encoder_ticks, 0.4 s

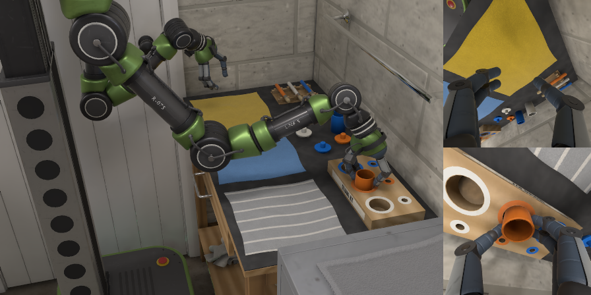R joints 9 29 85 -22 -81 -133, 686 -336 860, 12 12 -99, -57 82 3, 38, tips 0 -27 145, 12 30 146, -12 25 146. L joints -4 -15 147 -28 -81 -140, 428 252 919, 34 0 -94, 72 64 26, 54, tips 0 36 146, 12 -35 146, -12 -35 146. Torso joints 543. Base. Camera 112 -1330 1649, 17 83 -53, 97 -22 -5
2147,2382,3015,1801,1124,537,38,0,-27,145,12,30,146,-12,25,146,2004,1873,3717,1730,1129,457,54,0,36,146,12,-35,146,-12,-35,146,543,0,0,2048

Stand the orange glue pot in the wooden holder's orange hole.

2148,2382,3015,1801,1124,537,57,0,-40,145,12,41,147,-12,38,146,2004,1873,3717,1730,1129,457,54,0,36,145,12,-35,146,-12,-35,146,543,0,0,2048
